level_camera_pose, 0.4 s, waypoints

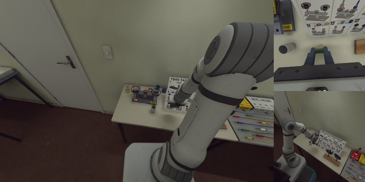R 282 607 421, 4 97 23, 98 0 -18, 23. Base. Camera 739, 0 72 69, 100 0 0
R571652355504597523598500482023 B500500500

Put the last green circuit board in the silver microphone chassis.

R540644378504597523598501482020
